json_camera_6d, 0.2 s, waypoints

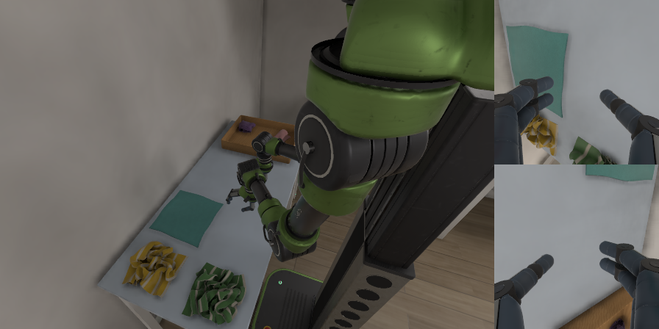R 21 64 1189, -47 54 70, -81 -57 -10, 56, tips 0 -37 145, 12 36 146, -12 36 147. L -45 179 1058, -49 52 70, 80 59 12, 57, tips 0 38 146, 12 -36 147, -12 -36 147. Base. Camera 1760, 0 -75 -66
{"right": {"position": [0.021, 0.064, 1.189], "rotation": [-0.351, 0.619, -0.703, -0.813, -0.574, -0.100], "gripper": 0.056, "thumb": [0.000, -0.037, 0.145], "index": [0.012, 0.036, 0.146], "middle": [-0.012, 0.036, 0.147]}, "left": {"position": [-0.045, 0.179, 1.058], "rotation": [0.348, -0.617, 0.705, 0.802, 0.586, 0.117], "gripper": 0.057, "thumb": [0.000, 0.038, 0.146], "index": [0.012, -0.036, 0.147], "middle": [-0.012, -0.036, 0.147]}, "base": [0.000, 0.000, 0.000]}

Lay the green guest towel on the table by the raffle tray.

{"right": {"position": [0.022, 0.063, 1.191], "rotation": [-0.350, 0.616, -0.706, -0.812, -0.575, -0.099], "gripper": 0.056, "thumb": [0.000, -0.038, 0.146], "index": [0.012, 0.036, 0.146], "middle": [-0.012, 0.036, 0.146]}, "left": {"position": [-0.044, 0.178, 1.060], "rotation": [0.348, -0.615, 0.708, 0.801, 0.587, 0.116], "gripper": 0.057, "thumb": [0.000, 0.038, 0.146], "index": [0.012, -0.037, 0.147], "middle": [-0.012, -0.037, 0.147]}, "base": [0.000, 0.000, 0.000]}
